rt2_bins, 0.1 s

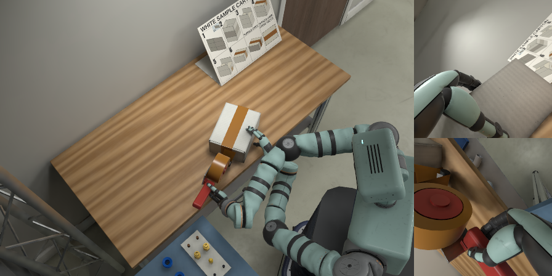R 613 63 127, 91 -42 5, 3 -6 -100, 17, tips 15 24 104, 17 56 106, 4 52 105. L 535 -233 65, 81 -38 -45, -40 19 -89, 78, tips 13 6 105, 18 -84 105, 3 -85 105. Base. Camera 387 535 1419, 21 -45 -87, -93 -36 -4

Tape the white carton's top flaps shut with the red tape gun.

0 128 127 129 123 128 127 249 128 128 128 128 128 128 128 128 128 128 128 128 128 128 128 54 128 128 128 128 128 128 128 128 128 128 128 128
